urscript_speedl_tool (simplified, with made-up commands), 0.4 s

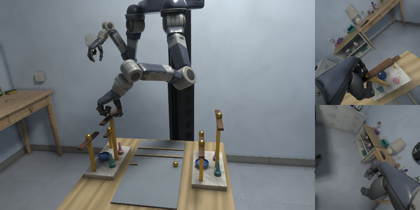R -419 211 1530, 0 100 0, -84 0 -54, 30, tips 15 24 125, 24 70 126, 7 69 125, -10 40 66, -21 39 59. L -220 371 890, -2 100 1, 98 2 -22, 19, tips 17 -23 107, 17 -71 108, 6 -44 71, -10 -40 63, -22 -40 56. Base. Camera 605, -2 34 94, 100 5 0

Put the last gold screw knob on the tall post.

right: speedl(in_tool([0.000, 0.000, 0.000, 0.00, 0.00, 0.00]), a=5)
right: rq_move(174)
right: set_thumb([0.000, 0.000, 0.000])
right: set_index([0.000, 0.000, 0.000])
right: set_middle([0.000, 0.000, 0.000])
right: set_ring([0.000, 0.000, 0.000])
right: set_little([0.000, 0.000, 0.000])
left: speedl(in_tool([0.001, 0.000, -0.068, 0.00, 0.00, 0.00]), a=5)
left: rq_move(204)
left: set_thumb([0.000, 0.000, 0.000])
left: set_index([0.000, 0.000, 0.000])
left: set_middle([0.000, 0.000, 0.000])
left: set_ring([0.000, 0.000, 0.005])
left: set_little([0.000, 0.001, 0.002])
set_base([0.000, 0.000, 0.000])
